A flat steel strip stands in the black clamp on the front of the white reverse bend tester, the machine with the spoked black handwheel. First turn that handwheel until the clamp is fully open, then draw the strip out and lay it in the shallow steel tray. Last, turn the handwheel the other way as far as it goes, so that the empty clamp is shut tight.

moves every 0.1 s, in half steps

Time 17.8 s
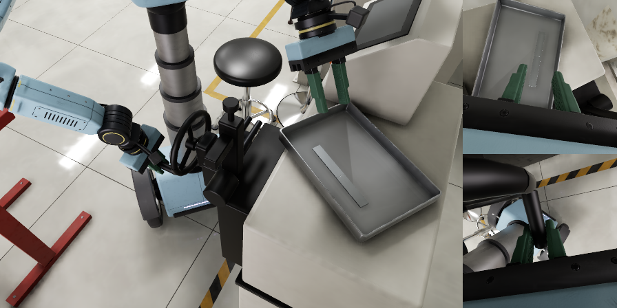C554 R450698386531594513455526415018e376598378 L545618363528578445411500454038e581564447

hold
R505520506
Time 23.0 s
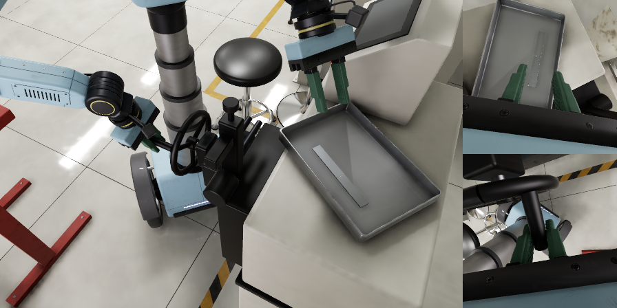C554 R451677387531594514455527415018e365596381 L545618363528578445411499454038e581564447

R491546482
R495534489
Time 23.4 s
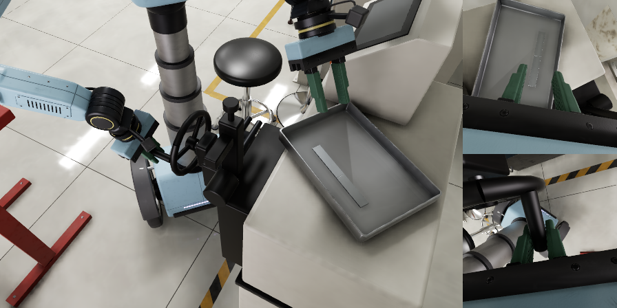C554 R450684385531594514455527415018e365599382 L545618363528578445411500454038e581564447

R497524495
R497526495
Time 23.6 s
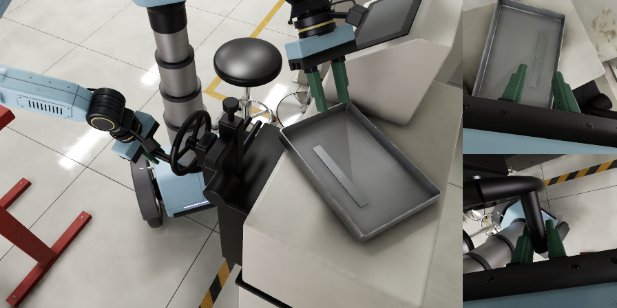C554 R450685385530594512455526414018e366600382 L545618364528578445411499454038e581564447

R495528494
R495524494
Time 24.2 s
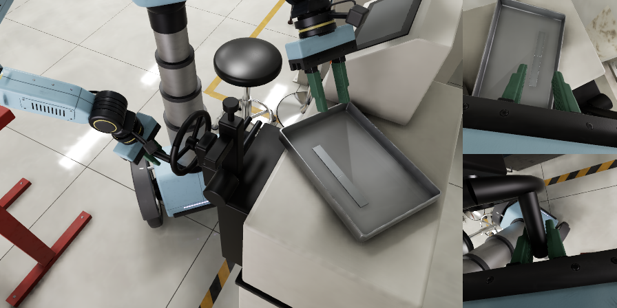C554 R450687385531594513455527415018e366601382 L545618364528578445411499454038e581564447

R499506498
R504500503500500500500
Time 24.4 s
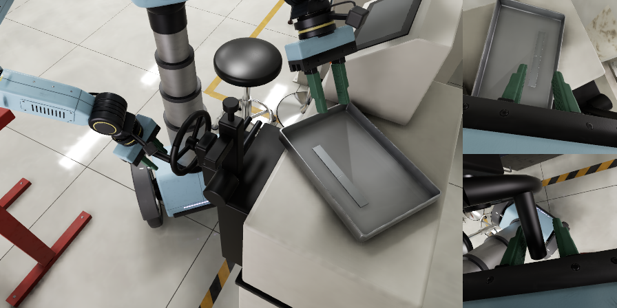C554 R450688385530594513455526415038e366601382 L545618363528578445411500454038e581564447

R504492505
R498484501
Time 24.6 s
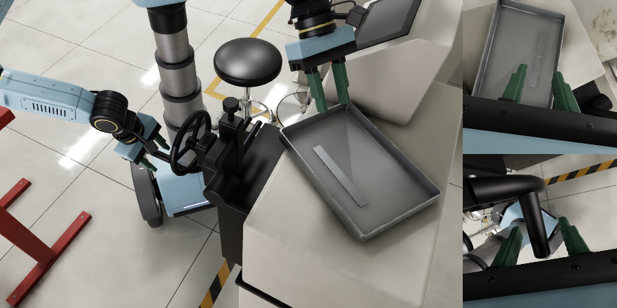C554 R450686386530594513455526415055e367601382 L545618363528578445411499454038e581564447

R494476496
R488460493
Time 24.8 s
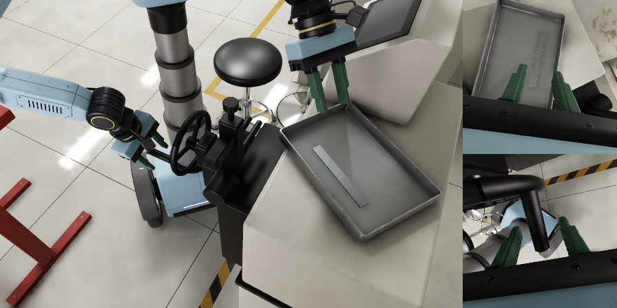C554 R449683385530594513455526415055e365600382 L545618363528578445411500454038e581564447

R483446493
R479434493
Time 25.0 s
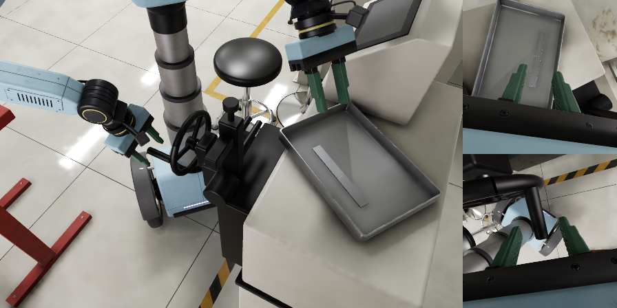C554 R448678384530594513455526415055e362596382 L545618363528578445411500454038e581564447

R474428492
R474428492e468456507
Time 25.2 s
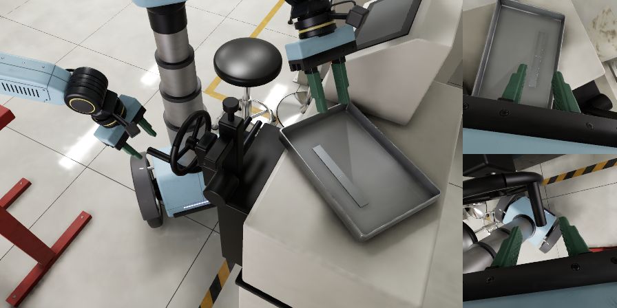C554 R444668383530594513455526415055e358592383 L545618363528578445411499454038e581564447

R474430492e469456508
R478442495
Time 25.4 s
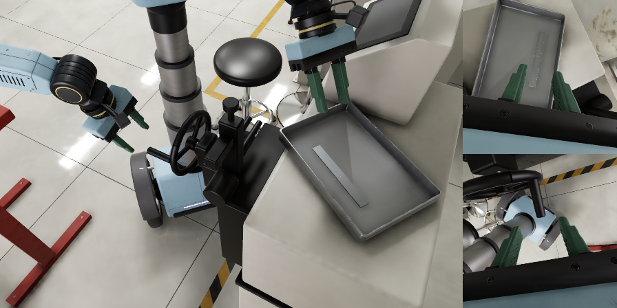C554 R442662382530594513455526415055e355587384 L545618363528578445411499454038e581563447

R485460496
R492480497
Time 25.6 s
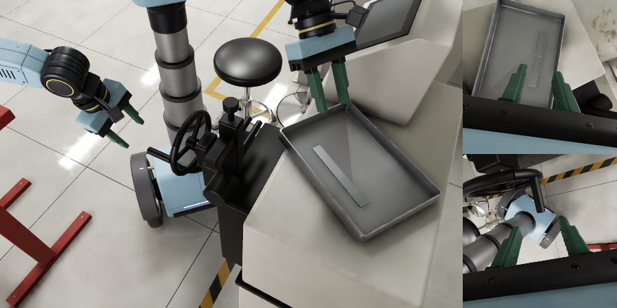C554 R440657382530594513455526415055e352584385 L545618363528578445411499454038e581564447

hold
hold
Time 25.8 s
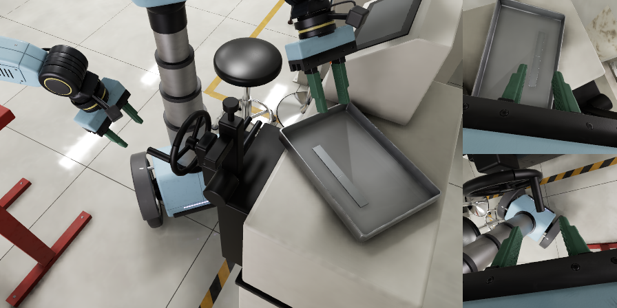C554 R440656382530594513455526415055e352584385 L545618363528578445411500454038e581564447

hold
hold
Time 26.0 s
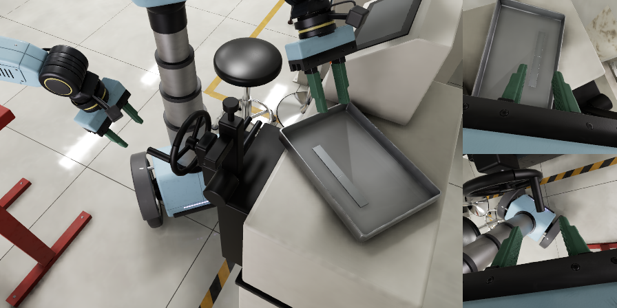C554 R440657382530594513455526415055e352584385 L545618363528578445411500454038e581564447

hold
hold
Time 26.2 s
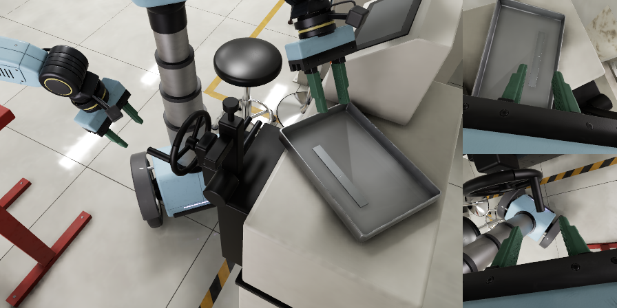C554 R440657382530594513455526415055e352584385 L545618363528578445411500454038e581564447

hold
hold
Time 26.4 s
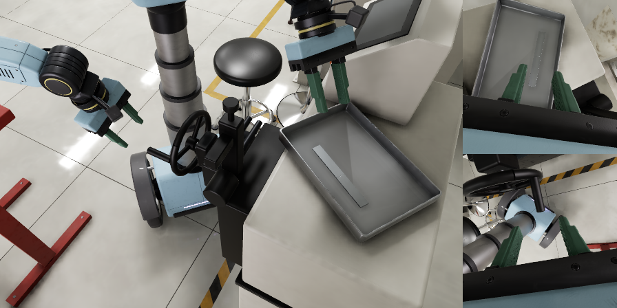C554 R440657382530594513455526415055e352584385 L545618363528578445411500454038e581564447

done
